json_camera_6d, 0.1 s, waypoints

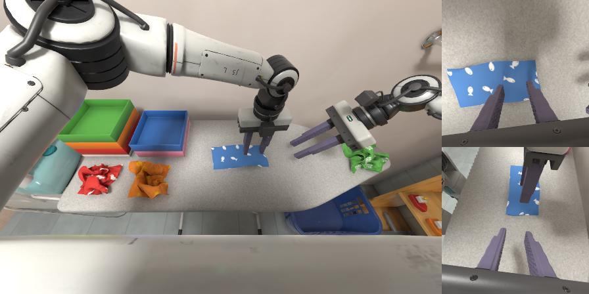R 248 6 478, -61 45 65, 0 -82 58, 37. L 112 9 504, 0 58 82, 100 -6 4, 44. Base. Head 0 55. Camera 1342, 0 -57 -82
{"right": {"position": [0.248, 0.006, 0.478], "rotation": [-0.792, -0.354, -0.498, 0.005, -0.818, 0.575], "gripper": 0.037}, "left": {"position": [0.112, 0.009, 0.504], "rotation": [-0.074, -0.814, 0.576, 0.997, -0.059, 0.044], "gripper": 0.044}, "base": [0.000, 0.000, 0.000], "head": [0.001, 0.959]}

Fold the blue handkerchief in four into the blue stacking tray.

{"right": {"position": [0.258, 0.002, 0.480], "rotation": [-0.768, -0.370, -0.522, 0.004, -0.818, 0.575], "gripper": 0.050}, "left": {"position": [0.125, 0.015, 0.514], "rotation": [-0.074, -0.817, 0.572, 0.997, -0.061, 0.042], "gripper": 0.044}, "base": [0.000, 0.000, 0.000], "head": [-0.001, 0.958]}
